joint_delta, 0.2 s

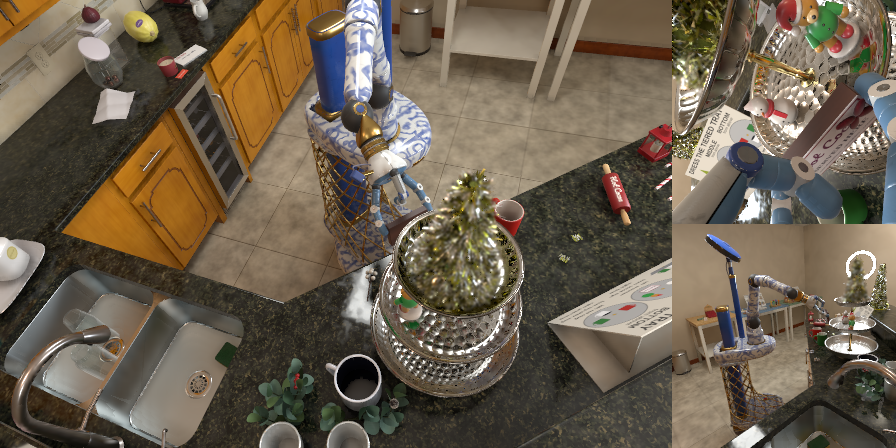R joints 61 9 15 103 71 29 94, 549 -344 350, 87 -20 -45, -44 12 -89, 86, tips 0 27 98, 59 31 150, -53 28 149. Torso joints 583. Base. Camera 934 -755 1110, -51 30 -81, 63 77 -12

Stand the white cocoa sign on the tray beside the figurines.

R477551509455513469487485t500500500i491498501m509499500 B500500500
